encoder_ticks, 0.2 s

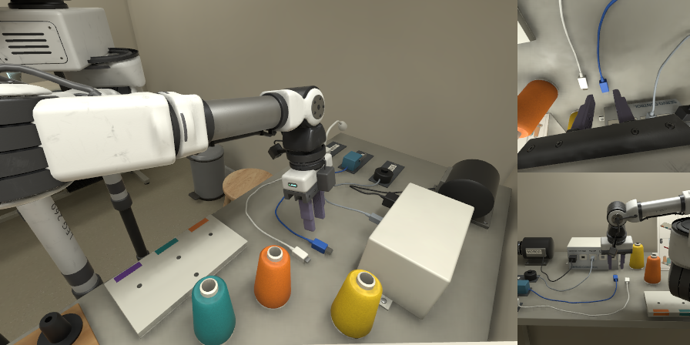R joints 91 105 -90 128 -94 80 -94, 617 -215 75, 17 -20 -96, 74 67 -1, 34. Torso joints 567. Base. Camera 435 -561 436, 16 81 -56, 98 -18 1
3086,3244,1023,3500,983,2954,974,34,567,0,0,2048

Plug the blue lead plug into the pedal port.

3081,3237,1006,3495,968,2947,975,34,567,0,0,2048
